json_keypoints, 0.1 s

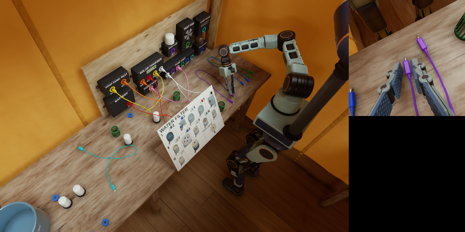R 370 -80 38, -52 13 -84, 23 97 0, 21. Base. Camera -56 939 1229, 39 -41 -82, -72 -69 1
{"arm": {"points": [433.0, -95.3, 139.1, 365.4, -100.0, 38.0, 374.7, -60.2, 38.2]}, "base": [0.0, 0.0, 0.000]}

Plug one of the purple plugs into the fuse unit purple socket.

{"arm": {"points": [432.4, -95.9, 134.1, 364.6, -100.7, 33.1, 374.0, -60.8, 33.2]}}
